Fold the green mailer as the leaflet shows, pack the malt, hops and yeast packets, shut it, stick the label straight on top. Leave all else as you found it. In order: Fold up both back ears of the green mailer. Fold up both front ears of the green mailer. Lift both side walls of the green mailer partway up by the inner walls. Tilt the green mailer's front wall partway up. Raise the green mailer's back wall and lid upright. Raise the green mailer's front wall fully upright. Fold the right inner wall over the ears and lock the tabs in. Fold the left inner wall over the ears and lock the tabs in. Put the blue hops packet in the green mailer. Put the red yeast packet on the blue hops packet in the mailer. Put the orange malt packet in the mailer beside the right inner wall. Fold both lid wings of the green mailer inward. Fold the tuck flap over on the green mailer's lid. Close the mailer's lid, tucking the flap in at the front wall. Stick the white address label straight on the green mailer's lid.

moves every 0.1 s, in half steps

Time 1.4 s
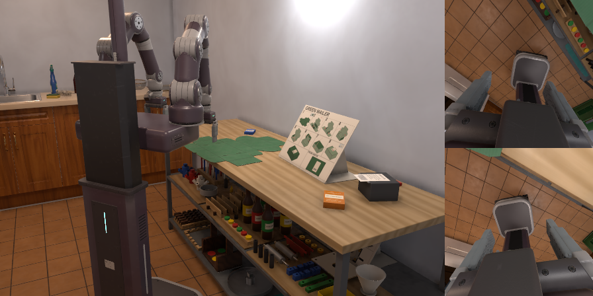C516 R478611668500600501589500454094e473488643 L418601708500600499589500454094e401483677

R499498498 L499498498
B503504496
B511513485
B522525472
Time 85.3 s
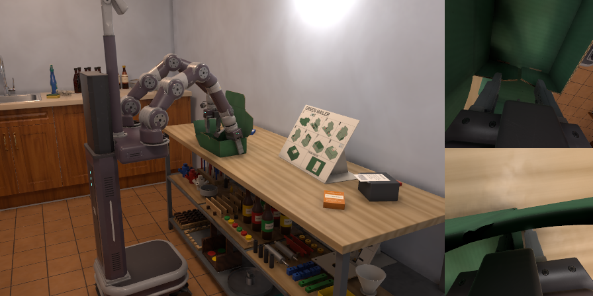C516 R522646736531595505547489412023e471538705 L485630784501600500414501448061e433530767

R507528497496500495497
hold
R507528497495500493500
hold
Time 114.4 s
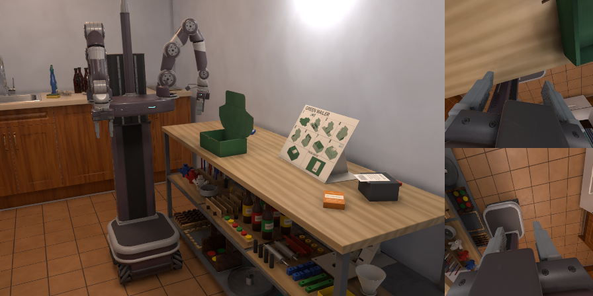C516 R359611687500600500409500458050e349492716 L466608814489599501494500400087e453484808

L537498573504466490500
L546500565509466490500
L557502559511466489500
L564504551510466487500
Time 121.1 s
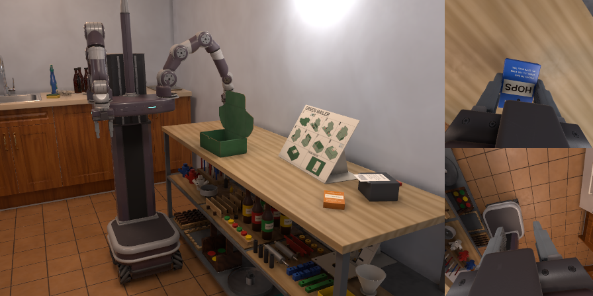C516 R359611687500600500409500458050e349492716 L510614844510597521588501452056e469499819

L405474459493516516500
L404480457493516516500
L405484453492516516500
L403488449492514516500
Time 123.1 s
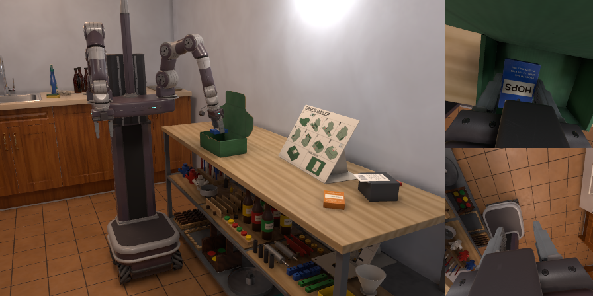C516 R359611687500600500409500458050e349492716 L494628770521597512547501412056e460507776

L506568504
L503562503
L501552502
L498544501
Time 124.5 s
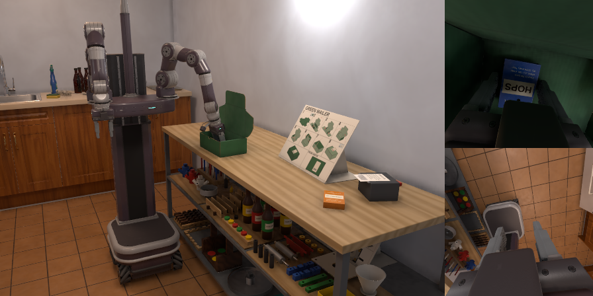C516 R359611687500600500409500458050e349492716 L495647770521597512547500412071e463526775

hold
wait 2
L496480500
L490448498
L487424495
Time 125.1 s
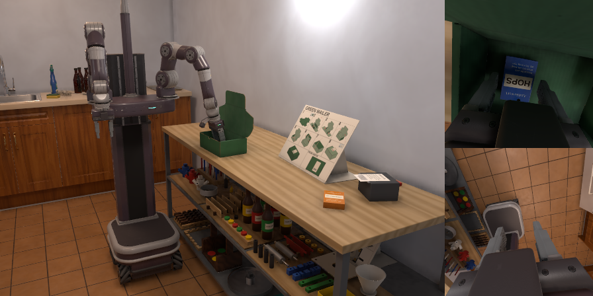C516 R359611687500600500409500458050e349492716 L495642770522597511547500412071e462521776

L484414493
L482410494499504503500
L481410497499510503500
Re499500498 L482420499500520504503e484422509
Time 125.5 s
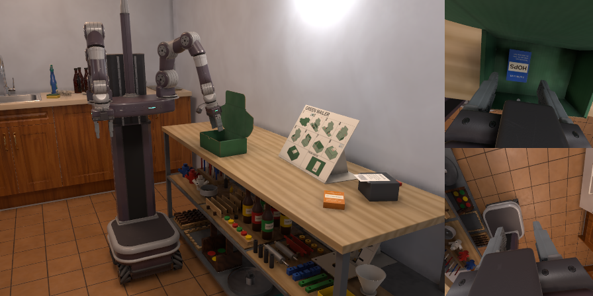C516 R359611687500600500409500458050e349492716 L491620768522597509541500409072e456502777

L483438501500528506500
L484452502501532508500
L484458504501534508500
L486458503500536506500
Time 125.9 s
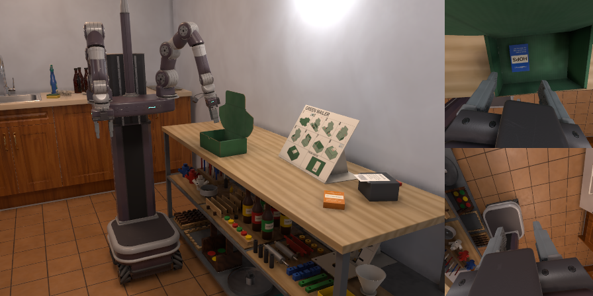C516 R359611687500600500409500458050e349492716 L488609769518598505517501402074e454490780

L486460503499536507500
L485460506499534507500
L485462506500534506500
L484460504501534508500
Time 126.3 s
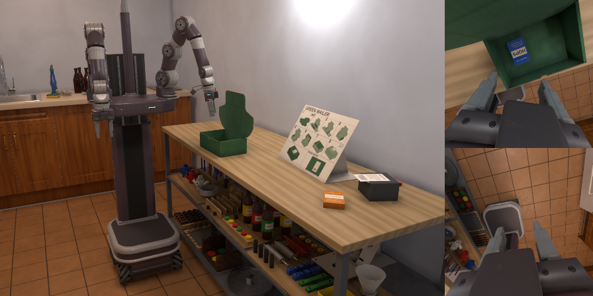C516 R359611687500600500409500458050e349492716 L485601769514599500491501400074e449482784

L484460504501534508500
L488470503500526504500
L494484500499512503500
L498496501
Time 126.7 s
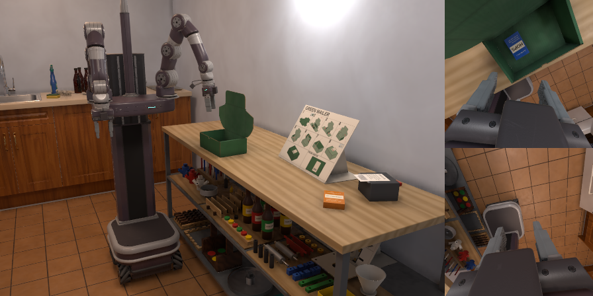C516 R359611687500600500409500458050e349492716 L483596769510599498476500403074e444479788

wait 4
L499498503
hold
hold
hold
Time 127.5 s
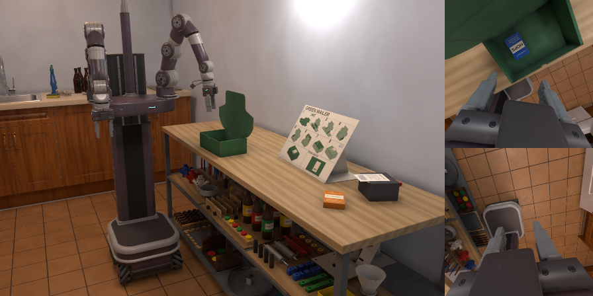C516 R359611687500600500409500458050e349492716 L483596769510599498476500403074e444479788

B502500500
L497498503 B506500500
B510500500
B514500500
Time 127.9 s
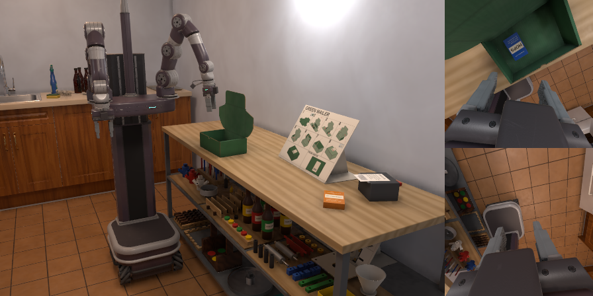C516 R360611685500600500409500458050e350492714 L484595768510599497476500403074e445479786

L501500497 B518500500
B521500500
B525500500
B529500501
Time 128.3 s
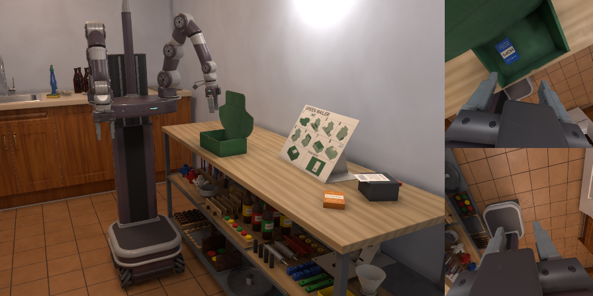C516 R364611676500600500409500458050e354492706 L488596759510599498476500403074e449479777

B533501501
B537501500
B540500500
B543500500
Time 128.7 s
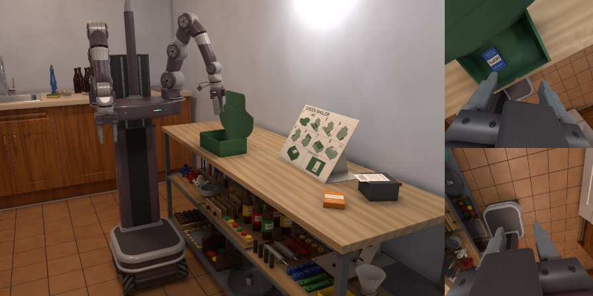C516 R370611664500600500409500458050e361492691 L494596747510599498476500403074e456479763

B546500500
B548500501
B552501501
B555501501
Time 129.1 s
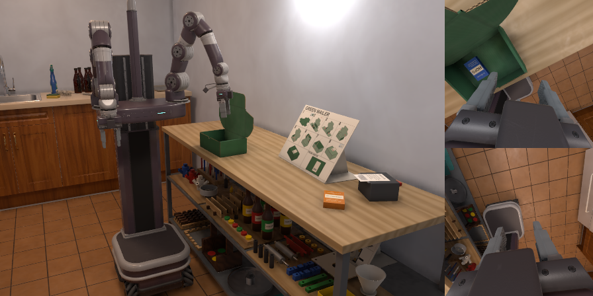C516 R380611642500600500409500458050e370492671 L504595725510599498476500403074e465479743

B558501500
B560500500
B562500501
B564501501
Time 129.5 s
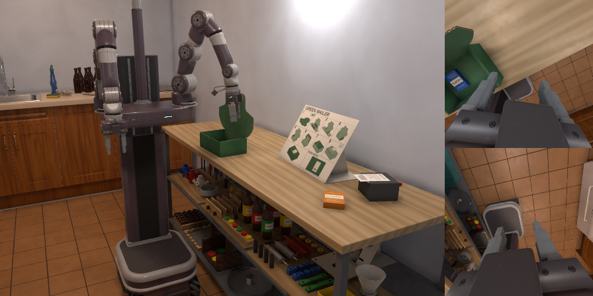C516 R392611618500600500409500458050e381492647 L515596701510599498476500403074e477479719

B565501500
B568500500
B569500501
B570501501
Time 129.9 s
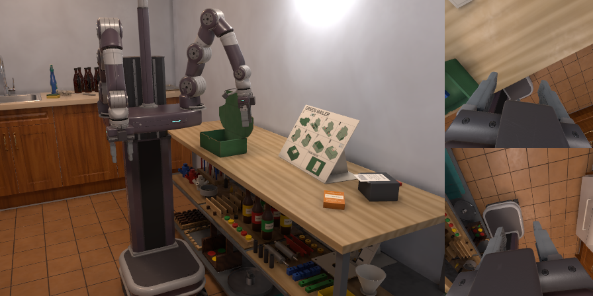C516 R405611590500600500409500458050e394492620 L528596674510599498476500403074e489479692

B570501501
B571501501
B572500500
B571500500
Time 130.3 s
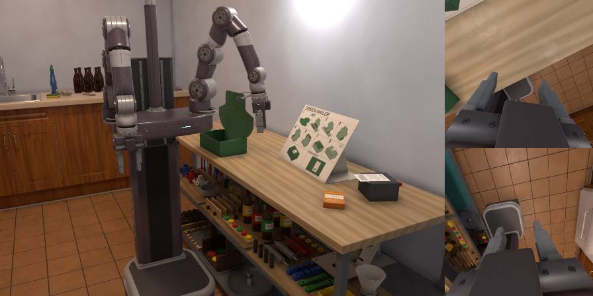C516 R417611565500600500409500458050e408492591 L540596649510599498477500403074e503479663

B571501501
B572501501
B572501501
B570501501
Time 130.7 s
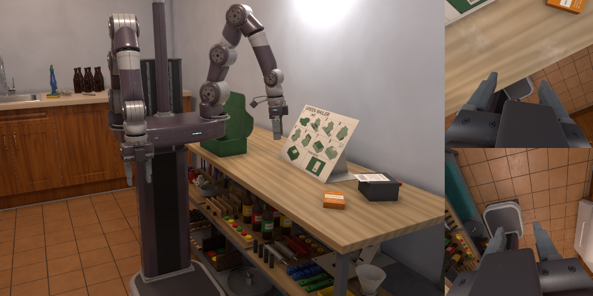C516 R433611532500600500410500457050e422492562 L556596617510599498477500403074e517479634

B569500500
B569500500
B567501501
B565501501
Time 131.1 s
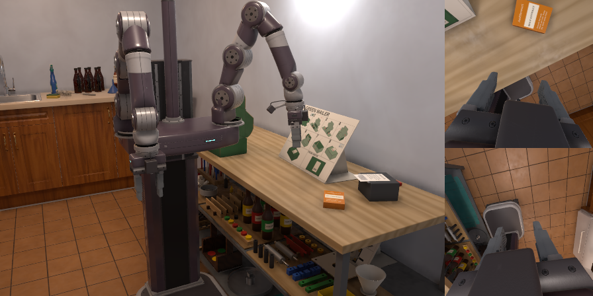C516 R446611504500600500410500457050e436492534 L569596589510599498477500403074e530479607

B564500500
B562500500
B560501501
B558501501
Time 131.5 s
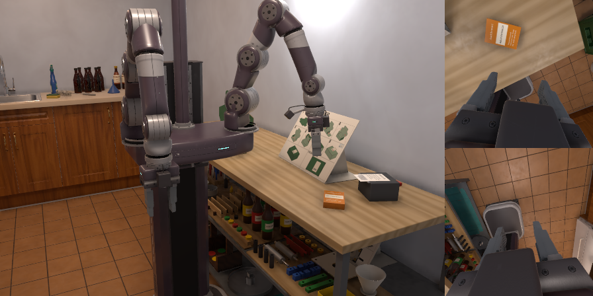C516 R458611479500600500410500457050e448492509 L581596564510599498477500403074e542479582

B555500500
B552500500
B550500501
B547501501
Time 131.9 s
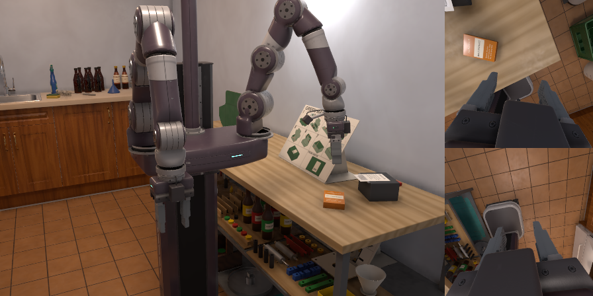C516 R468611460500600500410500457050e458492488 L590596545510599498477500403074e552479561

B544501500
B541500500
B537500500
B533500500
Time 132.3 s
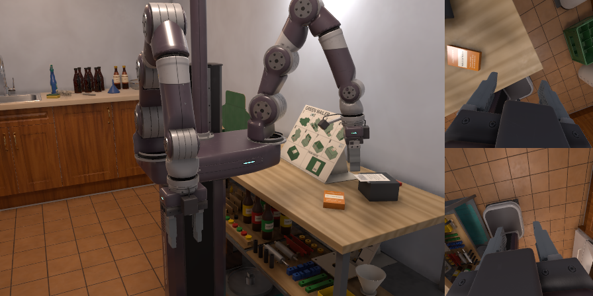C516 R477611441500600500410500457050e466492471 L600596526510599498477500403074e560479544

B529500501
B525500501
B522501500
B518500500
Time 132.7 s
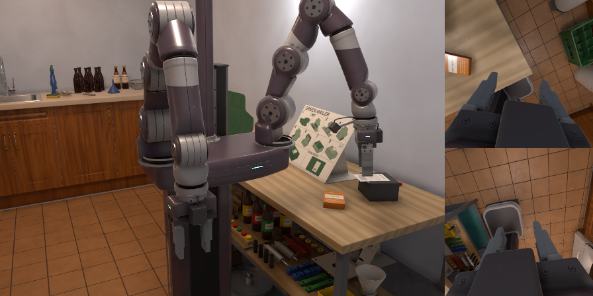C516 R482611431500600500410500457050e471491461 L605596516510599498478500403074e565479534

B515500500
B511500500
B506500500
hold
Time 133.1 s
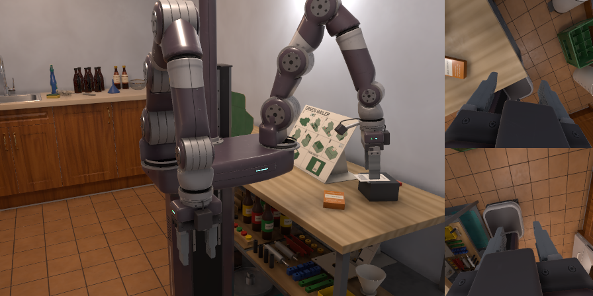C516 R484611426500600500410500457050e474491456 L607596511510599498478500403074e568479529

hold
hold
hold
hold
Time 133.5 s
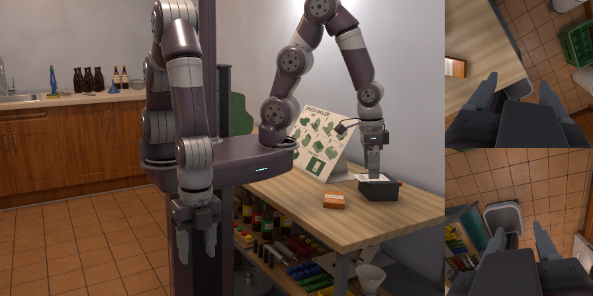C516 R484611427500600500410500457050e474492456 L607596512510599498478500403074e568479529

hold
hold
hold
L514504544499494498492
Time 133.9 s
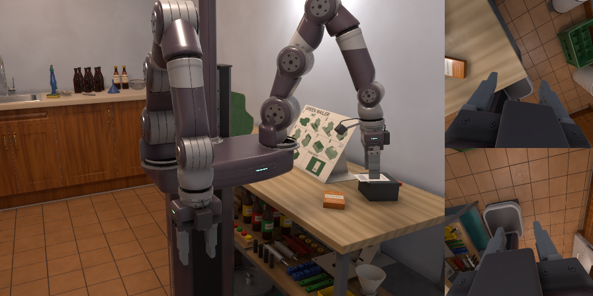C516 R484611426500600500410500457050e474492456 L607596512510599498478500403074e568479529

L529512585500488496500e516506533
L533514601500486496500
L536514602500486496500
L535512600500484496500
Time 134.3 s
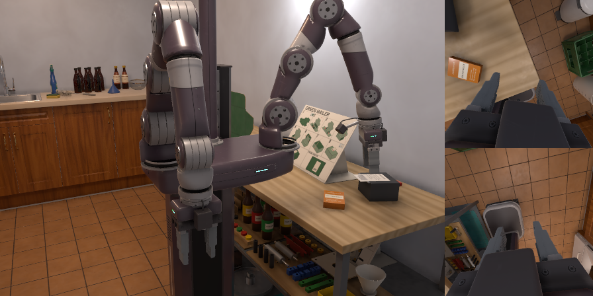C516 R484611427500600500410500457050e473492456 L613598529513599498486500401066e573481537

L533512601502484495500
L534514603502486495500
L534514603502486495500
L534514603502484495500
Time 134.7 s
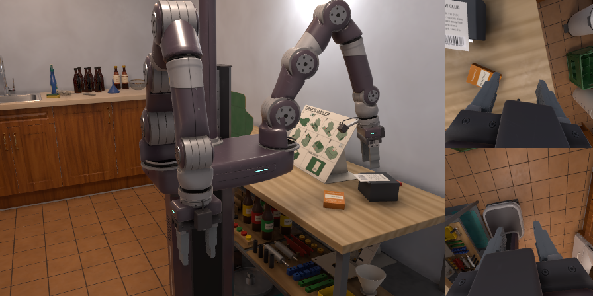C516 R484611426500600500410500457050e473492456 L622602553516599499498499400066e579484548

L533516601502486495500
L537518599502486495500
L542518597503486497500
L547520593503486497500
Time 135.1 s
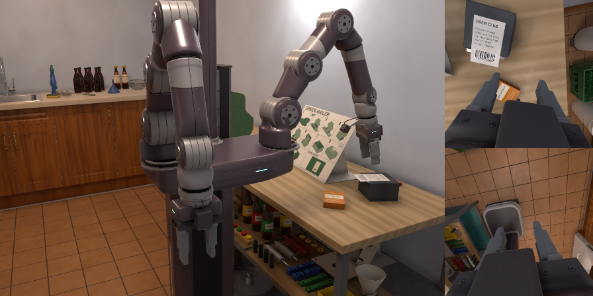C516 R484611427500600500410500457050e473492456 L630606572519598501508499400066e586491560

L552522589503488497500
L556524587501490497500
L558526582501490497500
L562528576501490497500
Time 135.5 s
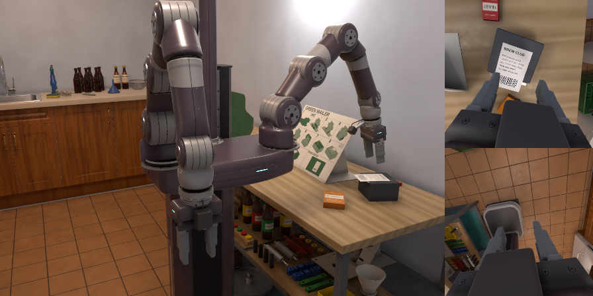C516 R484611427500600500410500457050e473492456 L643612593520598502517499401066e594501571

L567528574501490497500
L568530571502490499500
L568530571504492498500
L568530571503492497500
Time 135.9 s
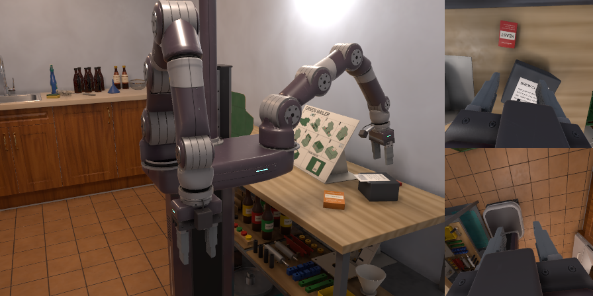C516 R484611427500600500410500457050e473492456 L659619609519598504523499403066e603517579

L564528567501492497500
L541516542
hold
hold
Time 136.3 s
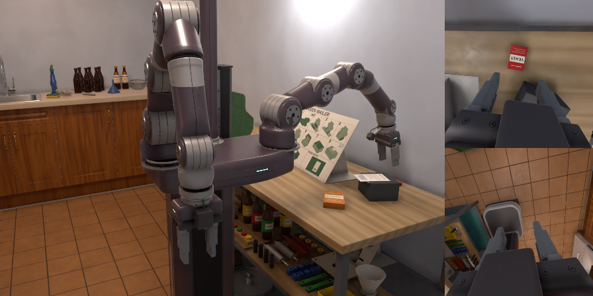C516 R485611427500600500410500457050e473492456 L668623618520598505527499404066e607531583

hold
hold
hold
L500500500
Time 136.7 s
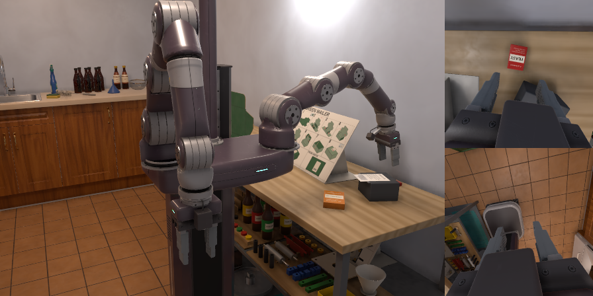C516 R484611427500600500410500457050e473492456 L668623618520598505527500404066e607530583

L499500498
L499498498
hold
hold
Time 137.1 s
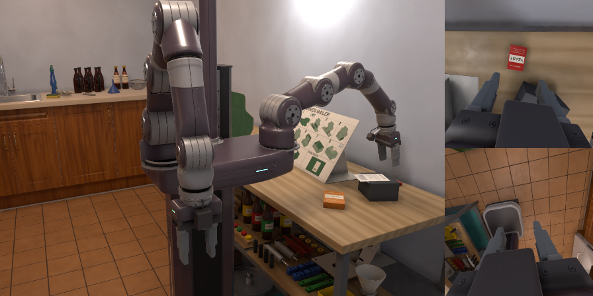C516 R484611427500600500410500457050e473492456 L668623618520598505527500404066e607531583

hold
Re504494490 L506522504501500497497
L515548509502500495500
L520558511
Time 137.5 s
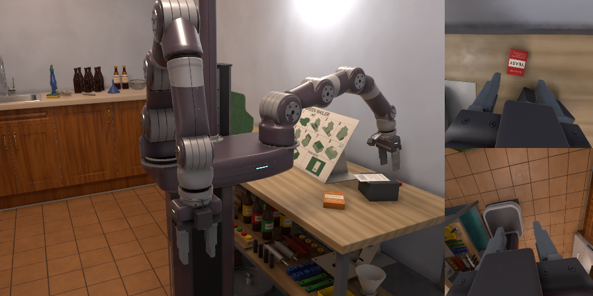C516 R484611427500600500410500457050e474491455 L671630619522597506527500404063e608535584

L520560511500500496500
L517554510502500495500
L515550509502500495500
L511544506
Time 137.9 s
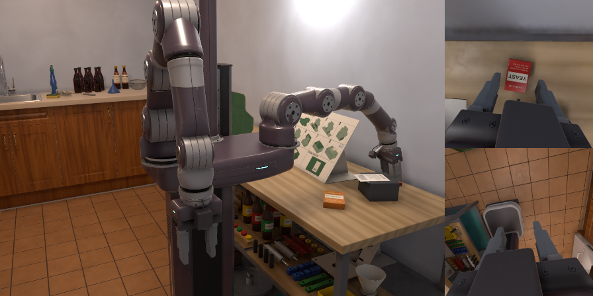C516 R484611427500600500410500457050e474491455 L675642622524597506527500404063e610550585

L508538503
L505526502
L500516500
L497506499
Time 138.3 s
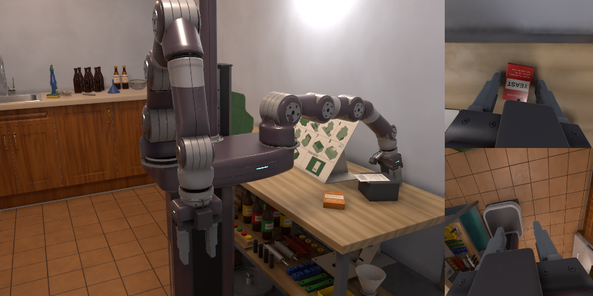C516 R484611427500600500410500457050e474491455 L676648622525597506527500404063e610560585

L497500499
hold
L498498501500500500495
hold
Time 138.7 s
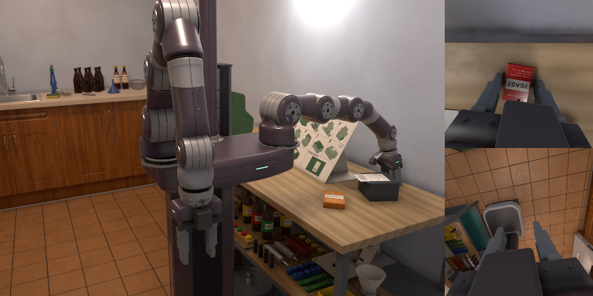C516 R484611427500600500410500457050e474491455 L676648622525597507527500404058e610560585

L497498499500500500495
hold
L497496499500500500495
hold
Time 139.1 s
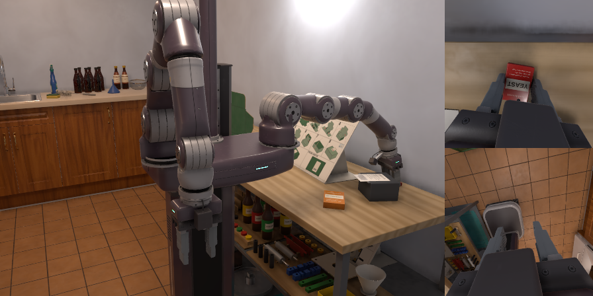C516 R484611427500600500410500457050e474491455 L676648622524597506527500404048e610560585

L498498501501500497495
hold
L497498499500500500495
hold
